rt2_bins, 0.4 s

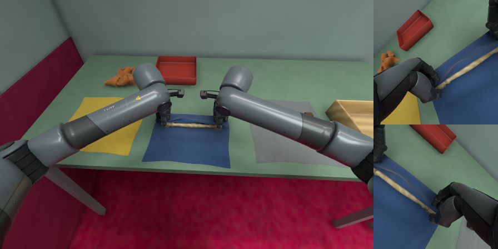R 578 -121 42, -26 2 -96, 96 -5 -26, 20, tips 17 28 124, 25 65 124, 6 65 124, -14 66 121. L 589 85 42, -26 0 -97, -96 4 26, 21, tips 17 -28 124, 25 -65 125, 6 -65 125, -14 -65 121. Base. Head 0 49. Camera 128 0 536, 66 0 -75, 0 -100 0

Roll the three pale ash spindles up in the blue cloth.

0 127 128 128 128 128 128 200 128 128 128 128 128 128 128 128 128 128 128 128 126 128 128 128 128 128 200 128 128 128 128 128 128 128 128 128 128 128 128 128 128 128 128 128
